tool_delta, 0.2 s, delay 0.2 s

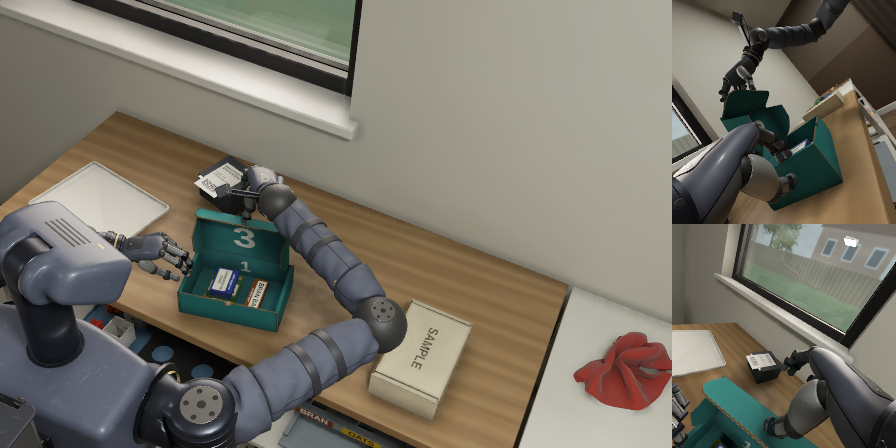R -100 1124 1203, -29 91 29, -1 -31 95, 70, tips 15 5 124, 24 89 126, 6 90 125, -10 40 66, -21 40 59. L -244 1313 1151, 69 72 -1, -72 69 3, 23, tips 15 -30 124, 24 -67 126, 7 -68 126, -10 -40 66, -21 -39 60. Base. Camera 2160, 6 70 71, 100 -8 0

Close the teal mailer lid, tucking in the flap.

R502449523521500506496t500503500i500499500m500499500r500500499l500500500 L500507509498501500485t500500501i500505499m499507499r500500499l500500500 B500500500
